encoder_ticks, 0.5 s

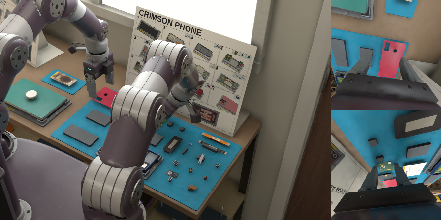R joints -10 56 17 70 43 39 -110, 548 -4 25, 3 44 -90, -100 6 -1, 46. L joints 3 45 15 82 0 39 -95, 526 217 68, 0 0 -100, 100 -2 0, 78. Torso joints 716. Base. Camera -397 -586 1066, 63 38 -67, 52 -85 1
1931,2681,2240,2843,2534,2487,791,46,2087,2556,2214,2977,2050,2491,970,78,716,0,0,2048

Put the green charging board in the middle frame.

1927,2693,2241,2833,2540,2482,788,46,2087,2556,2214,2977,2050,2491,969,78,716,0,0,2048
